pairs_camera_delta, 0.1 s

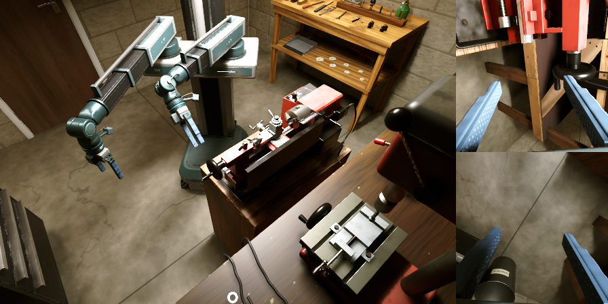R -458 79 1002, 5 65 75, 90 29 -32, 80. L -115 -37 971, 49 86 9, 37 -11 -92, 80. Camera 942, -5 -65 -76

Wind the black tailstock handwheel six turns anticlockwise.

R: position x=+0 y=+1 z=+1 | L: position x=-1 y=+10 z=-10 rotation rx=-0.4 ry=+0.1 rz=-0.1
